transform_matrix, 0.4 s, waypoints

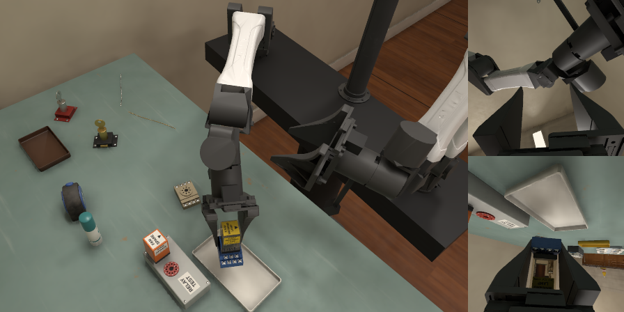R 515 173 80, 36 65 -67, -89 46 -3, 42. L 377 153 243, 42 -90 13, 91 42 -1, 75. Camera 746 462 757, -41 -51 -76, -80 60 4
right matrix: -0.289 -0.886 0.363 0.515 -0.600 0.463 0.653 0.173 -0.746 -0.029 -0.665 0.080; gripper: 0.042
left matrix: 0.048 0.907 0.419 0.377 -0.116 0.422 -0.899 0.153 -0.992 -0.005 0.125 0.243; gripper: 0.075

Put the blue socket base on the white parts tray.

right matrix: -0.366 -0.857 0.362 0.511 -0.631 0.514 0.581 0.163 -0.684 -0.016 -0.729 0.044; gripper: 0.032
